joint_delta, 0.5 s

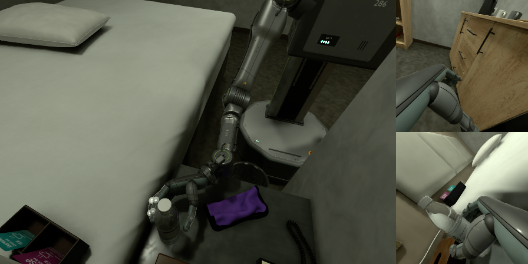R joints 30 13 63 -64 -37 164, 873 -437 102, 99 5 -13, 6 -100 0, 75, tips 18 10 148, 25 101 149, 5 104 149, -14 105 144, -33 104 130. L joints -17 18 132 -22 -72 117, 471 460 59, 81 -7 -59, -1 -100 10, 114, tips 18 13 147, 25 -124 148, 5 -124 149, -15 -125 145, -33 -123 122. Torso joints 459. Camera 1041 -339 670, -66 -15 -74, -27 96 5

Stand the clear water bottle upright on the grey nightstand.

R405512718647435287502t500499500i500500500m499504500r500498500 L501499499499500499500
